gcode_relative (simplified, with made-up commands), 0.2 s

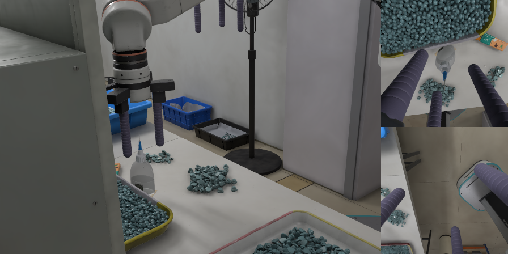R 591 38 274, 0 0 -100, 0 -100 0, 116. L 721 498 113, 0 0 -100, 74 -68 0, 70. Camera 484 1274 446, 15 -92 -35, -99 -15 -5

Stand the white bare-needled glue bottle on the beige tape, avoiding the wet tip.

T2 G91 G1 X-3.1 Y-1.7 Z44.6
